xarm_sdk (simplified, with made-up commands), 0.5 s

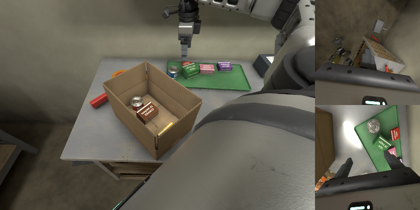R 402 -500 1003, -11 -6 -99, 51 -86 -1, 93. L 388 352 1092, 22 -13 -97, 84 -48 26, 0. Base. Head -43 53. Camera 94 -50 1338, 44 -41 -80, -68 -73 0
right.set_servo_cartesian([402.1, -499.7, 1002.8, -179.6, 7.0, 30.5])
right.set_gripper_position(717)
left.set_servo_cartesian([387.6, 351.7, 1092.0, 165.1, -0.1, 60.0])
left.set_gripper_position(0)
base.move(0.0, 0.0, 0.0)
head.move(-42.9, 53.1)

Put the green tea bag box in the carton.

right.set_servo_cartesian([411.0, -562.0, 941.0, -180.2, 8.4, -5.7])
left.set_servo_cartesian([387.6, 351.6, 1092.2, 165.1, 0.0, 60.0])
left.set_gripper_position(4)
base.move(0.1, 0.0, 0.0)
head.move(-42.8, 53.0)
